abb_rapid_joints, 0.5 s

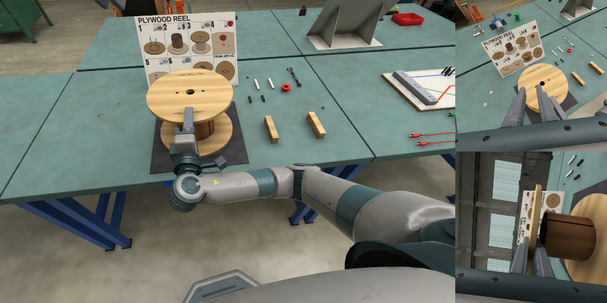R joints 41 13 -77 123 -50 -104 -23, 605 -30 1035, 98 -18 1, 1 0 -100, 12. L joints 115 36 -75 113 -91 82 51, 609 70 1327, 56 -34 -76, -50 -86 1, 24. Torso joints 731. Base. Camera 128 -19 1449, 59 -16 -79, -26 -97 0
T_ROB_R: MoveAbsJ [40.6,13.2,-77.4,122.8,-50.0,-103.7,-23.0], vmax, fine, tool0;
T_ROB_R: g_MoveTo 11.9;
T_ROB_L: MoveAbsJ [114.6,36.2,-75.1,112.6,-91.1,81.8,51.1], vmax, fine, tool0;
T_ROB_L: g_MoveTo 23.9;
Set_torso [730.7];
Set_base [0.0,0.0,0.0];

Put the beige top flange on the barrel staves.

T_ROB_R: MoveAbsJ [38.1,12.8,-75.8,121.8,-52.3,-101.7,-23.8], vmax, fine, tool0;
T_ROB_R: g_MoveTo 0.0;
Set_base [-0.1,0.0,0.0];
